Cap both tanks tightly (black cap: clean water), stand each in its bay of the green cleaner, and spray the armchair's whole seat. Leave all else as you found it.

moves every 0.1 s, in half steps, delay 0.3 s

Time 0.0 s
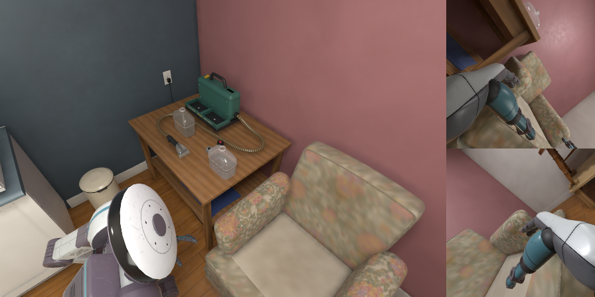C543 R556825297564505576577492436119t521486652i530630654m506630655e409798217 L452829389586494450452521415119t521513652i530370654m506370654e314769363

hold
R500496500 L500496500
R500488500e495492507 L500488500e496488518
R500476500e492482511 L501478502e495476528
R501466502e493472513 L501468502e494466531
R501460502e492466514 L502460499e494460526
R500450500e488462516 L502452499e491454526
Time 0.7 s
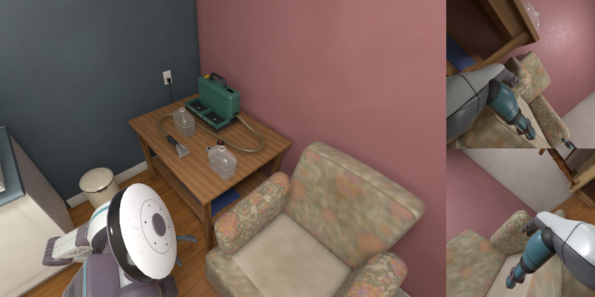C543 R556822297564505577577492436119t521486652i530630654m506630655e408796218 L452827389586494450452521415119t521513652i530370654m506370654e314767366

R500446500e485462518 L500446500502500499500e490452524
R502448499e487464519 L500448500e491454521
R500454500e492464514 L500454500e494458517
R500460500502500499500e496464509 L500462500e497462511
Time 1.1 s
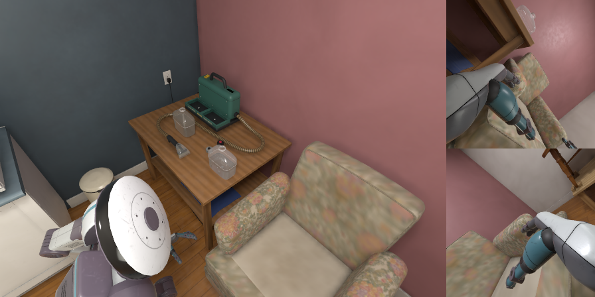C543 R556813297564505577577492436119t521486652i530630654m506630655e406791220 L453818389586494450452521415119t521513652i530370654m506370654e312760370

R500460500e497464506 L500460500e497462511
R500458500e496464509 L502456499e495460512
R500458500e493464508 L503458501e497462511
R500458500e494464510 L501458502e497462511
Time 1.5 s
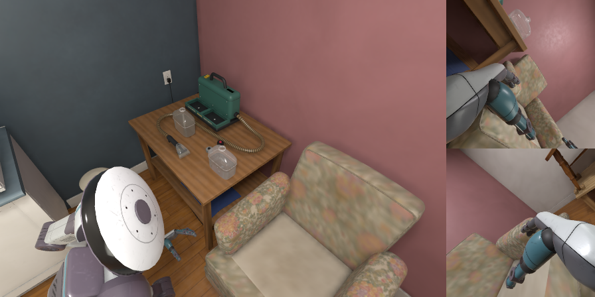C543 R556804297564504577577492436119t521486652i530630654m506630655e404783223 L453809389586494450452521415119t521513652i530370654m506370654e311751373

R500460500e496464509 L500460500e497460511
R500456500e494464510 L499456498e497458511
R500456500e494464510 L500456500e494458510
R500458500e496464509 L500458500e497460511
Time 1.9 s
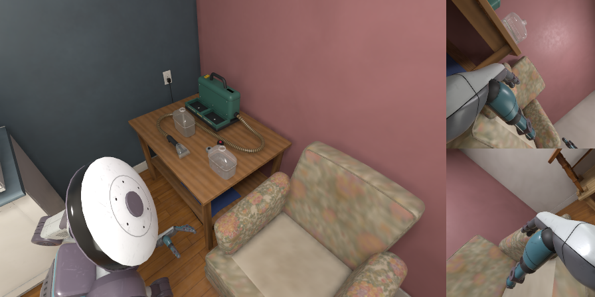C543 R557795297564504577577492436119t521486652i530630654m506630655e403776225 L453800389586494450452521415119t521513652i530370654m506370654e310743376

R501460502e497464506 L500460500e499462510
R500456500e494464510 L500456500e497460511
R500456500e492464511 L500456500e497460511
R500456500e494464510 L500456500e497460511
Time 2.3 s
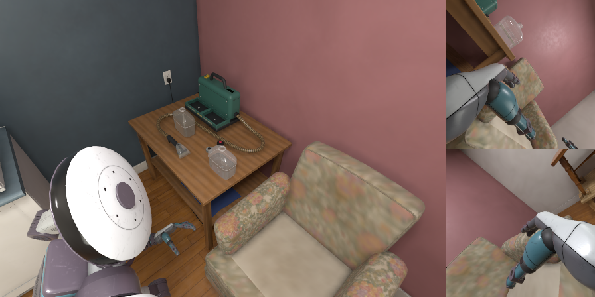C543 R557785298564504577577492436119t521486652i530630654m506630655e402766227 L453790389586494450452521415119t521513652i530370654m506370654e309732378

R500460500e496464509 L500460500e497460511
R500460500e495464507 L500460500e498460513
R500460500e495462507 L500460500e498460513
R499464498e497462504 L500462500e499460514
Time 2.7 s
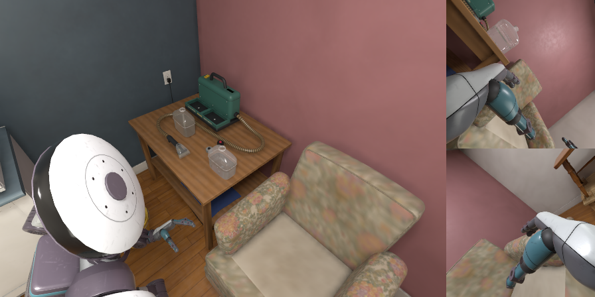C543 R557777298564504577577492436119t521486652i530630654m506630655e401760229 L453782389586494450452521415119t521513652i530370654m506370654e308726380

R497472499e500460500 L497470499498500501500e501464513
R497484499498500501500e500472500 L496482497e501472513
Re497486504 Le501484513
hold
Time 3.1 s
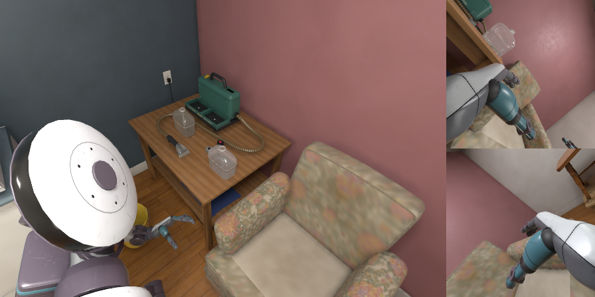C543 R556769297564504577577492436119t521486652i530630654m506630655e400751230 L453773389586494450452521415119t521513652i530370654m506370654e308716383

L500498500
hold
R500498500
R500496500
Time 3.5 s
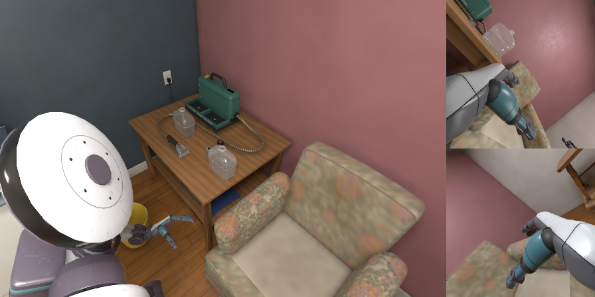C543 R556768297564505577577492436119t521486652i530630654m506630655e400749231 L452773389586494450452520415119t521513652i530370654m506370654e308714385

R503482505494494501500 L515494498500502500500
R506460510489486504500 L535488496501504502500
R510432517481476506500 L558482493502508503500
R511412524474468508500e497512557 L575476490502510503500
R512400525470462508500e533516514 L588470489502512503500
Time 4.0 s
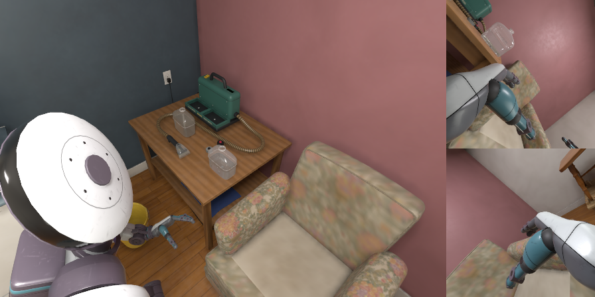C543 R556766298562508578578491439119t521486652i530630654m506630655e399749231 L454772389586494449451521415119t521514652i530370654m506370654e309714385

R516388528465458511500e583518448 L602460486506516506500
R520374532461452513500 L614452482509518508500
R521368534459450514500 L615444484510518510500
R519372538461452513500 L608444485513518511500
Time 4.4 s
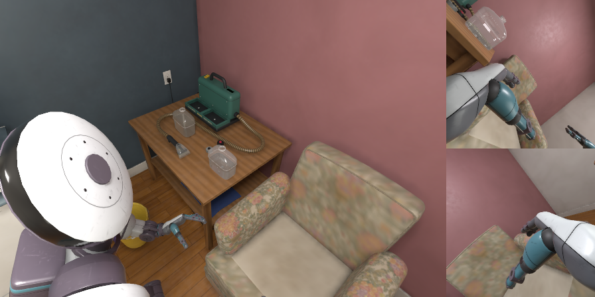C543 R558749304541526587591486461119t521486652i530630654m506630654e400751240 L470767386582497442444520420119t521514652i530370654m506370654e315719391

R515382535465456511500 L600442490516516512500
R514394533466458510500 L592442492517516513500
R512406530471462510500 L588440494520516514500
R511422524476470507500 L587436499522516515500
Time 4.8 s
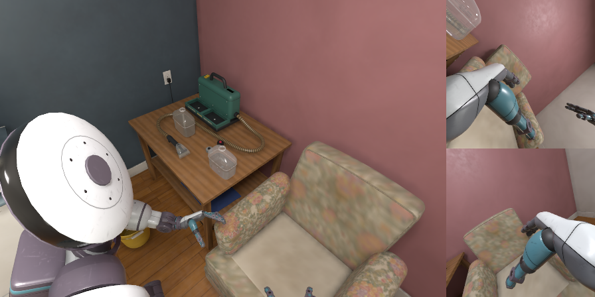C543 R560721312505555584600490500119t521486652i530630654m506630654e444753219 L495755382572509431432523431119t521514652i530370654m506370654e331726408

R509438520481476506500 L586434506525516516500
R505456513487482505500 L583434517530514517500
R504474507492490502500 L578434529534512520500e600448611
R503488501497494502500 L575432540535510522500e595446596
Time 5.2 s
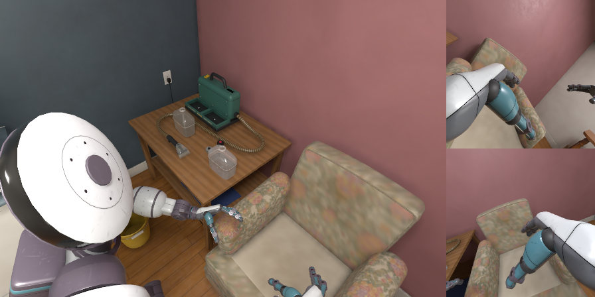C543 R562707316487567573598497521119t521486652i530630654m506630654e473745211 L511745381564523426423524441119t521514652i530370654m506370654e343725423

L572430558540508526500e593450579
R500496500 L568428579544504526500e587464557
L555432593544500526500e579464550
L545436601542496525500e572448554
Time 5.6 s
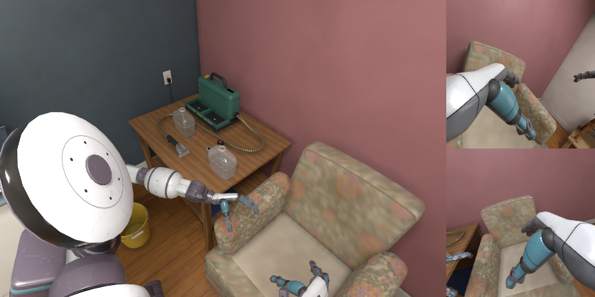C543 R562702318480571568596500528119t521486652i530630654m506630654e487739209 L527733388552548430415525453119t521514652i530370654m506370654e364716445

L534440609539494524500e563434554
L527442613535492522500e550434548
L517446612532488521500e539438540
R500500500 L509446614531486519500
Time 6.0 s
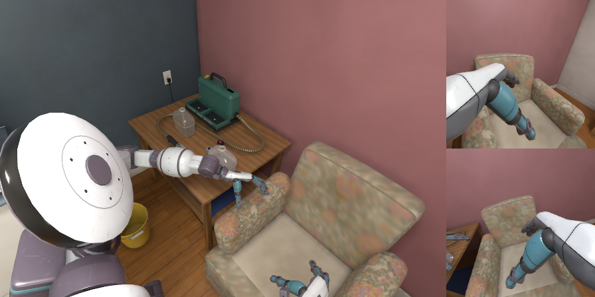C543 R562702318480571568596500528119t521486652i530630654m506630654e487739209 L538719411540578452411521460119t521514652i530370654m506370654e384703460

L502446614529486518500
L496448615527484519500
L488448613524482518500
L482448611522480519500
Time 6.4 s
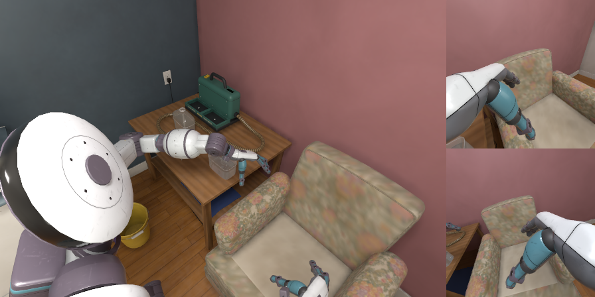C543 R562702318480571568596500528119t521486652i530630654m506630654e487739209 L540710433532590471411518457119t521514652i530370654m506370654e389693466

L474448609520480519500
L468450606519480517500
L461452602517480518500
L460456592514480517500
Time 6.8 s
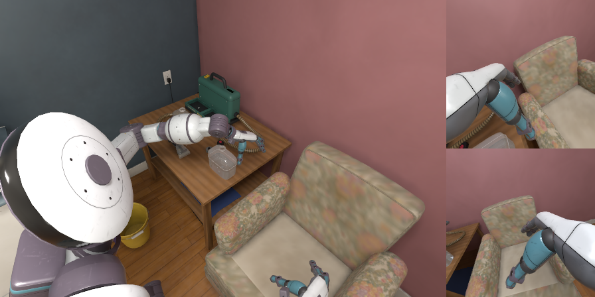C543 R562702318480571568596500528119t521486652i530630654m506630654e487739209 L536698460520598491416513447119t521514652i530370654m506370654e393681471

L465464572512482514500
L474476551508486509500e495474507
L484488529506492506500e500482504
L493492516
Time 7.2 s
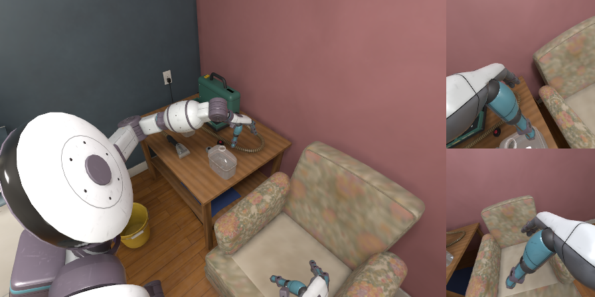C543 R562702318480571568596500528119t521486652i530630654m506630654e487739209 L528690478511599502422509438119t521514652i530370654m506370654e392675473

hold
hold
hold
hold
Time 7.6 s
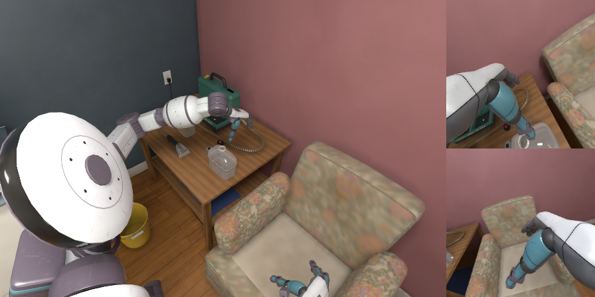C543 R562702318480571568596500528119t521486652i530630654m506630654e487739209 L525687484507600505425509435119t521514652i530370654m506370654e392671474

B500502501
B500506503
B501510505
L497502504 B501515507
B501519508
B501522510
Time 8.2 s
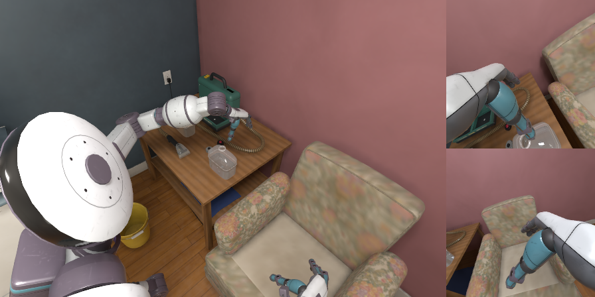C543 R561702319480570568596500528119t521486652i530630654m506630654e487739210 L524687486507600506425509434119t521514652i530370654m506370654e391671475

B501525511
B501528513
B502531514
B502534516
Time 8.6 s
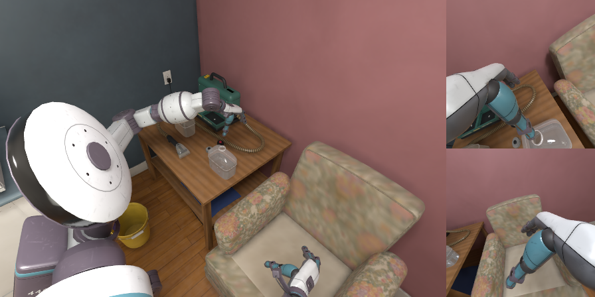C543 R557702333478571567595500531119t521486652i530630654m506630654e486739222 L515687498507600506427509432119t521514652i530370654m506370654e382671484

B502536517
B501538518
B501539518
B502540518
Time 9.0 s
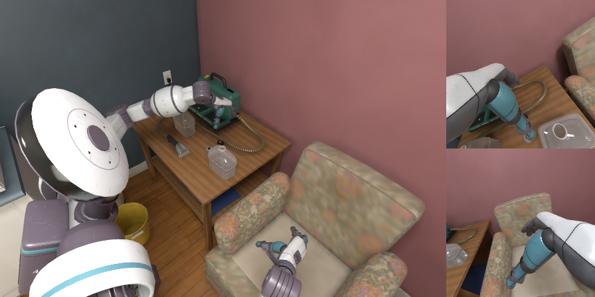C543 R551702353475571566594500535119t521486652i530630654m506630654e485739239 L501687516506600506430509429119t521514652i530370654m506370654e369671495

B502540518
B502540519
B502540518
B502539518
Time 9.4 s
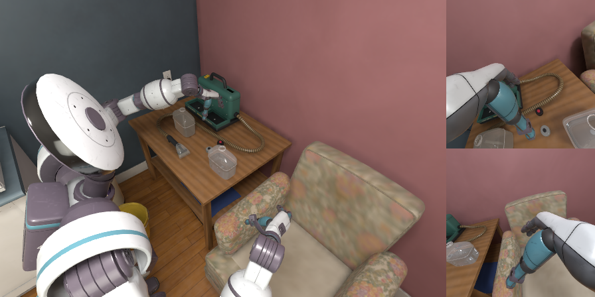C543 R543702373472571565592500540119t521486652i530630654m506630654e483739254 L485687534506600506434509426119t521514652i530370654m506370654e357671505

B501537517
B501535517
B501533515
B502531514
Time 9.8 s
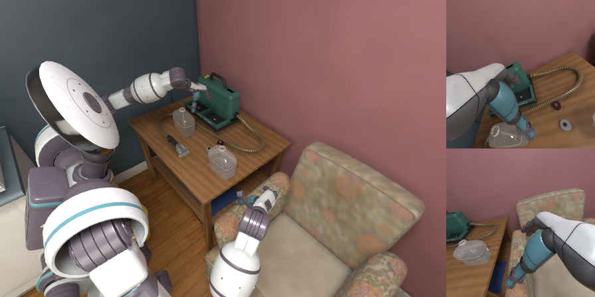C543 R532702399468571563589500545119t521486652i530630654m506630654e478739278 L465687556506600507438509422119t521514652i530370654m506370654e336671521

B502528513
B501525512
B501522510
B501518508
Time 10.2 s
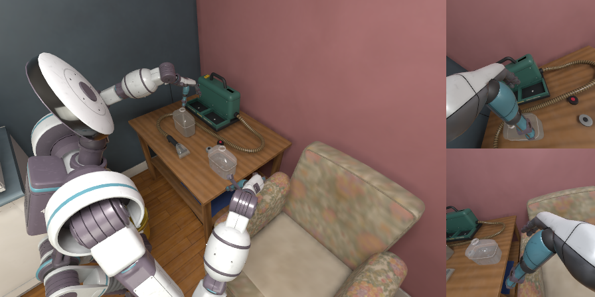C543 R524702414466571562588500548119t521486652i530630654m506630654e475739290 L451687568506600507441509420119t521514652i530370654m506370654e325671528

B501514507
B500510505
B500506503
hold
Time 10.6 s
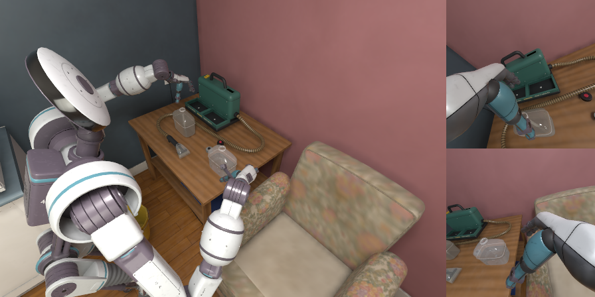C543 R518702426464571561586500551119t521486652i530630654m506630654e473739301 L441687578505600507443509418119t521514652i530370654m506370654e315671534

hold
hold
hold
hold
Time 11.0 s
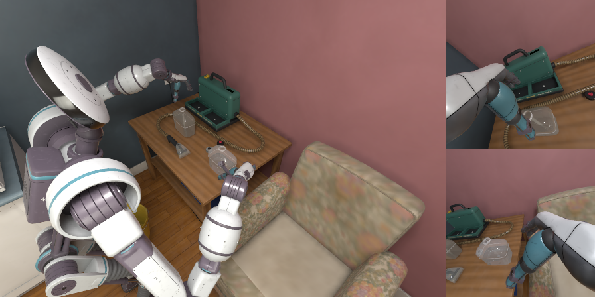C543 R516702428463571561586500551119t521486652i530630654m506630654e472739304 L438687580505600507444509418119t521514652i530370654m506370654e312671536

hold
Le497488502
Le489468504
Le487460505
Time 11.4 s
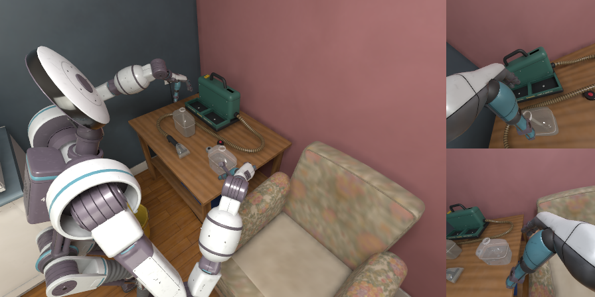C543 R516702428463571561586500551119t521486652i530630654m506630654e472739304 L438687580505600507444509418119t521514652i530370654m506370654e312671536

Le487456505
Le489460504
L500498500e488462502
Le492468502
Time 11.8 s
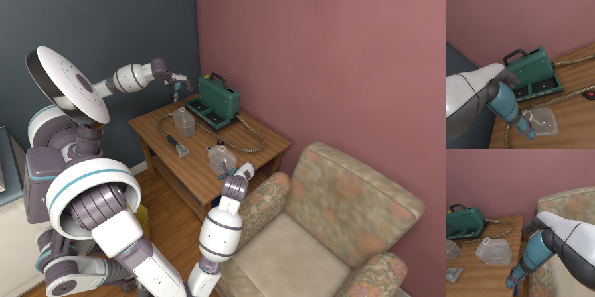C543 R516702428463571561586500551119t521486652i530630654m506630654e472739304 L438687580505600507444509418119t521514652i530370654m506370654e310666537

Le492468502
Le492468502
Le494472501
Le496476500
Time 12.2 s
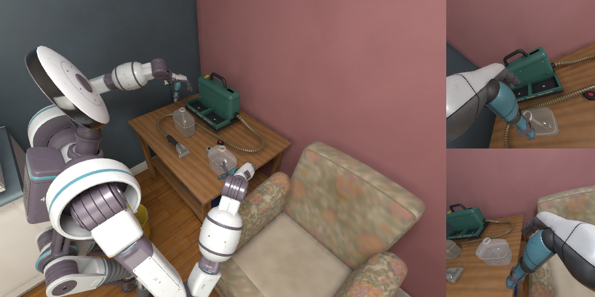C543 R516702428463571561586500551119t521486652i530630654m506630654e471739304 L438687580505600507444509418119t521514652i530370654m506370654e308657538

L500500500e496476500
Le498474501
Le498474501
Le496476500
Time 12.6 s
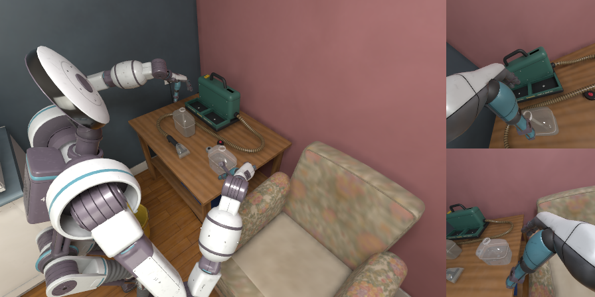C543 R516702428463571561586500551119t521486652i530630654m506630654e471739304 L438687580505600507444509418119t521514652i530370654m506370654e306652538

hold
hold
hold
R499500503 L500502500
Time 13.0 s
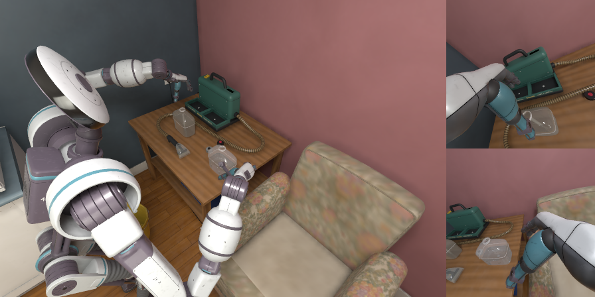C543 R516702428463571561586500551119t521486652i530630654m506630654e471739304 L438687580505600507444509418119t521514652i530370654m506370654e306648538

R494502517 L506510494500504500500t500497501i500503501m500504500
R488504539501498502500 L514522485500510500500t500493501i500507501m500507500
R478508575 L531546469499520503500t500490501i500510501m500510500
R468512606504496503500 L544568457499528503500t500490500i500510500m500510500e517512506
R463514622504496503500 L554584449497534504500t500490500i500509500m500511500
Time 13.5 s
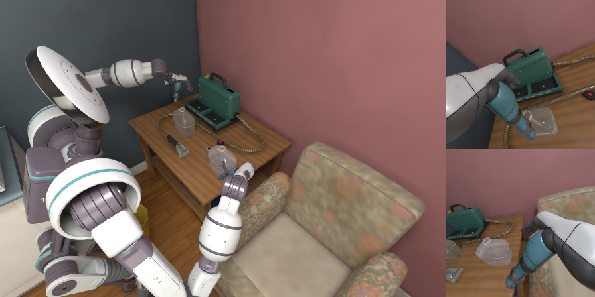C543 R516702430463571561586500551119t521486652i530630654m506630654e472739305 L438688579505600507443509418119t521513652i530371654m506371654e306648538

R461514626504496503500 L555582446497536502500t500490500i500509500m500511500
R460510624503496501500 L555582443497536502500t500490500i500510500m500511500
R460512624504496500500 L553582443498536501500t500489500i500510500m500510500
R461512623505496502500 L554582444498534501500t500496500i500504500m500505500
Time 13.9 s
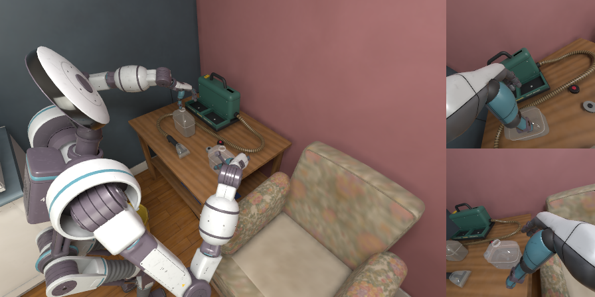C543 R509705452460569561584501554119t521486652i530630654m506630654e475743327 L448702570504600505427506432091t522498653i530386655m506386654e312652540

R461514623505496502500 L554582444498534501500t500497500i500504500m500505500e543526508
R461512623504496503500 L555582443498536501500t500501500i500499500m500501500
R460512624504496503500e496492587 L554582444498536501500t500492500i500505500m500503500
R460512624504496503500e512482574 L554584444497534502500t500499500i500501500m500501500
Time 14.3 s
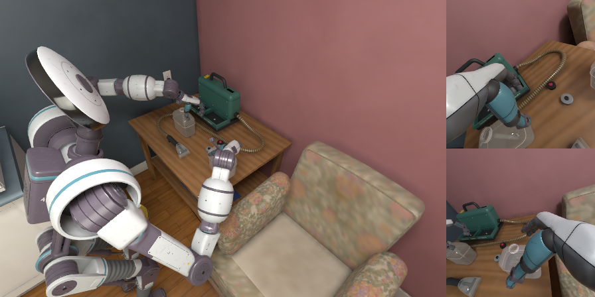C543 R501707474457567561582501557119t521486652i530630654m506630654e474745343 L458717560503600503413504450071t522488653i530396655m506396654e318657541

R460512621505496502500e532470560 L552582445497534504500t500499500
R463514617505498502500e544462553 L549574449499532503500t500501500i500500499
R466512606505498502500e555454545 L543566455498528501500i500501500
R473510586504498503500e547456538 L533550465498522501500
